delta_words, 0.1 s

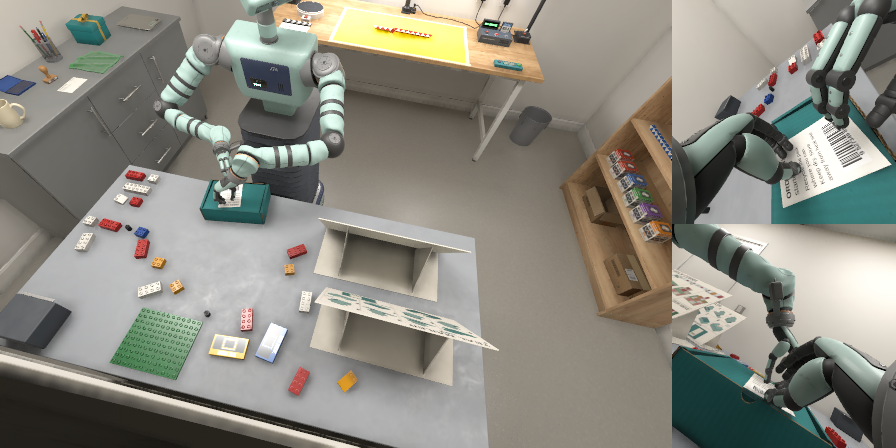R -326 844 779, 36 60 -72, -1 -77 -64, 24, tips 13 21 105, 18 57 105, 3 58 105. L -325 859 689, 0 100 0, 94 0 34, 16, tips 12 -26 105, 18 -55 105, 4 -53 105. Base. Camera 1741, 6 82 57, 100 -7 0

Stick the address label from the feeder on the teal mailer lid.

R down 1 near 1 tipaway 0 open 1t500500500i500500500m500500500 L right 1 down 7 near 2 tipaway 0 open 3t499501500i500500500m499495502 B500500500
